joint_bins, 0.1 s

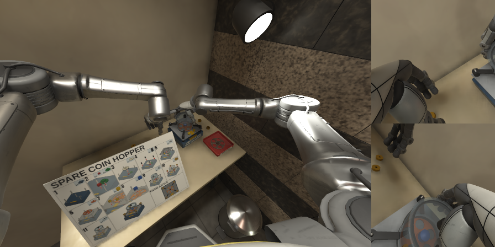R joints 66 50 -72 103 62 -50 27, 687 -101 134, -2 -2 -100, 70 71 -3, 104, tips 9 -12 130, 26 114 132, 7 111 136, -11 112 131. L joints 93 37 -91 99 -119 86 -66, 610 58 164, 0 0 -100, -88 -48 0, 45, tips 14 -20 134, 25 -81 135, 6 -81 135, -11 -82 131. Torso joints 766. Base. Head -10 44. Camera 138 -15 648, 71 -12 -70, -17 -99 0

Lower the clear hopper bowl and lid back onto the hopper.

128 128 128 128 128 128 128 231 128 128 128 128 128 128 128 128 128 128 128 128 128 128 128 128 128 128 128 111 128 128 128 128 128 128 128 128 128 128 128 128 128 128 128 128 128 128
